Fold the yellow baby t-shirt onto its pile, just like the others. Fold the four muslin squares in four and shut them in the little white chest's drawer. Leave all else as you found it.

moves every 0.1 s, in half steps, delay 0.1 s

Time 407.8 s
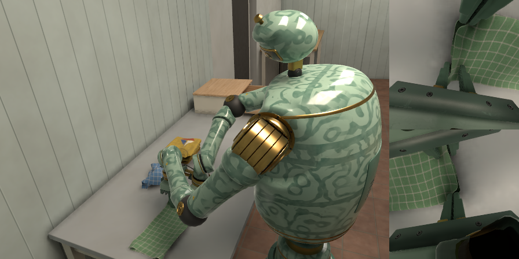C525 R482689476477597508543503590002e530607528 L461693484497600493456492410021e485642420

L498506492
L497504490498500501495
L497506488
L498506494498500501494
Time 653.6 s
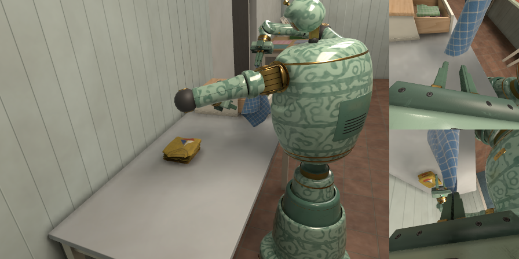C525 R573595635464574444584500446002e664565657 L536643613563556554566500424026e483592516

hold
hold
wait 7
L494498508500508500500
L486498516500514500500
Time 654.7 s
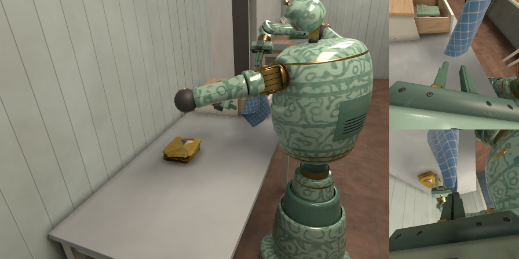C525 R573595635464574444584500446002e664565657 L536643613563556554565500424026e483592517

L482498524498520501500
R500500500 L481496528499522502500e499500548
L483494529501524502500
L486494531501524502500
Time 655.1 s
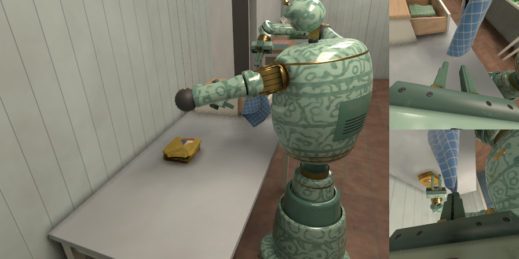C525 R573596635464574444584500446002e664565657 L532642619570557544553500415026e483593527

L488496532501526502500
L492496533501528502500
L501494535501530502500e517518572
L509496535499530502500e524524574
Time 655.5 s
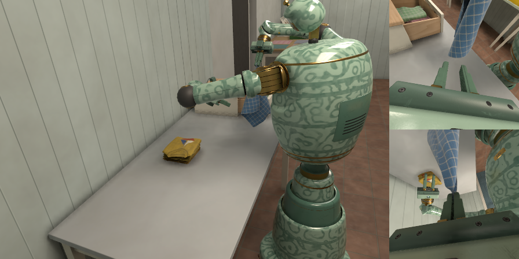C525 R573595635464574444584500446002e664565657 L530641626577557529535500406026e486596541

L516498535498530501500e530524579
L521498538500530500500e537520583
L524496541501530502500e544516587
L524496543501530502500e554512591
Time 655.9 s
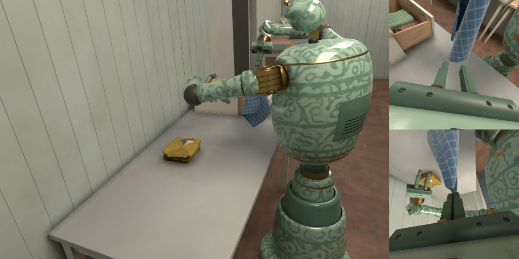C525 R573595635464574444584500446002e664565657 L534641633582557511513500401026e494600558

R502500499 L524498543501530502500e562508593
L524498541501528502500e573508592
L530500535501526502500e576506581
L538504527500522500500e570502568
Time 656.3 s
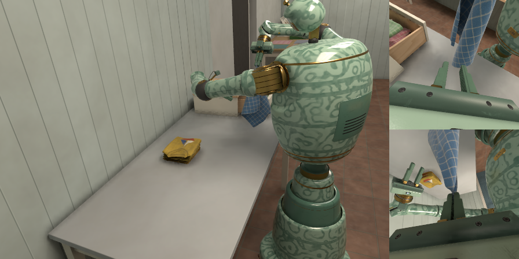C525 R573596635464574444584500446002e664565657 L540641643582557491490500401026e509602577

L546508517500516500500e553506544
L548510508501512502500e537512523
L544510503501510502500e528518513
L540508502501508502500e523518508
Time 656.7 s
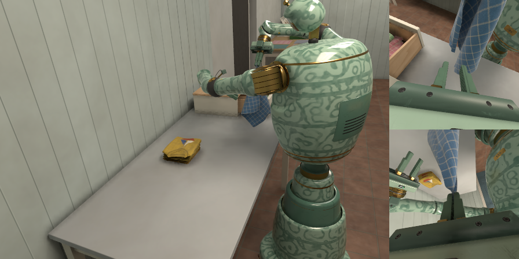C525 R573595635464574444584500446002e664565657 L549642645580557484480500402026e518604584

L525504501e514512505
hold
hold
hold
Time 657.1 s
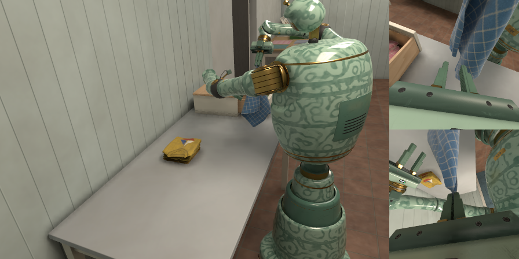C525 R573595635464574444584500446002e664565657 L553643645580558481478500403026e520606584

hold
hold
L510506497
L520512497
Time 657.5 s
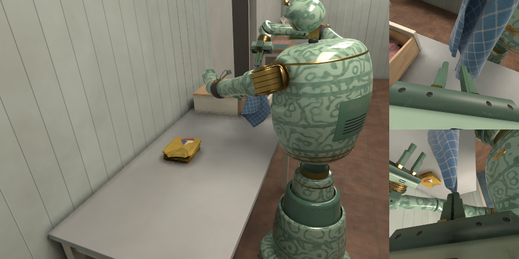C525 R573595635464574444584500446002e664565657 L553644645580558481478500403026e520606584

L529518494e508530492
L536524494e510534491
L540526493e510530491
L538524494
